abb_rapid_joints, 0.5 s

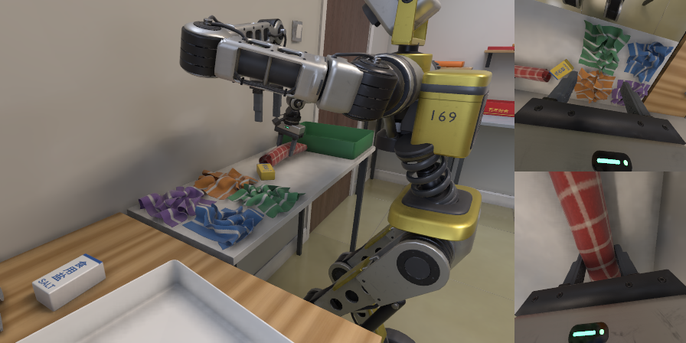R joints 96 45 -119 92 -95 57 -43, 510 -250 36, 18 1 -98, 98 3 18, 49. L joints 105 35 -84 116 -73 98 -95, 352 96 252, 0 0 -100, -4 100 0, 79. Torso joints 336. Base. Camera -150 805 413, 57 -75 -35, -79 -61 1
T_ROB_R: MoveAbsJ [95.6,45.4,-118.9,92.0,-95.1,57.3,-42.8], vmax, fine, tool0;
T_ROB_R: g_MoveTo 49.2;
T_ROB_L: MoveAbsJ [104.6,34.8,-83.8,115.7,-72.7,97.8,-95.2], vmax, fine, tool0;
T_ROB_L: g_MoveTo 78.7;
Set_torso [336.0];
Set_base [0.0,0.0,0.0];

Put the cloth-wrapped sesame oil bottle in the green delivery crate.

T_ROB_R: MoveAbsJ [102.5,46.1,-117.2,89.1,-80.6,72.6,-57.0], vmax, fine, tool0;
T_ROB_R: g_MoveTo 43.3;
T_ROB_L: MoveAbsJ [104.7,34.9,-83.8,115.7,-72.7,97.8,-95.2], vmax, fine, tool0;
